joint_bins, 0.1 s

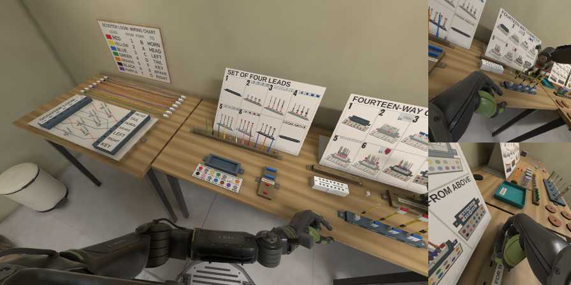R joints 50 72 -80 60 44 -53 128, 422 -726 820, 34 -10 -94, -28 -96 0, 11, tips 17 29 106, 18 65 108, 6 44 74, -10 40 66, -22 39 60. L joints 25 -5 -87 84 -30 -32 134, 270 -324 857, -16 -91 -38, -98 17 -1, 7, tips 15 -31 124, 15 -62 126, 7 -44 74, -10 -41 66, -21 -39 60. Torso joints 460. Base. Head 6 49. Camera 99 4 1426, 66 7 -75, 10 -99 0

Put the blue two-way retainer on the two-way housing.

127 127 128 126 128 129 128 29 128 128 128 128 128 128 128 128 128 128 128 128 128 128 128 128 128 128 128 128 128 128 19 128 128 128 128 128 128 128 128 128 128 128 128 128 128 128 128 128 128 128 128 128
